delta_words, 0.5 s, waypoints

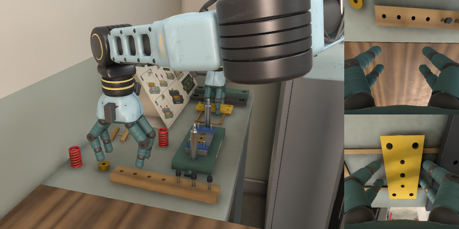R 146 435 1062, 0 100 0, 30 0 95, 69, tips 19 -43 132, 19 43 131, -19 42 131, -19 -43 131. L -100 338 575, 0 100 0, 96 0 -29, 67, tips 19 42 131, 19 -42 132, -19 -42 131, -19 42 131. Base. Camera 1273, 0 40 92, 100 1 0

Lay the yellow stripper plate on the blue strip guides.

R away 2 tipaway 0 close 20t500511500i500489500m500489500r500511500 L away 1 open 1t500501499i500499500m500500500 B500500500
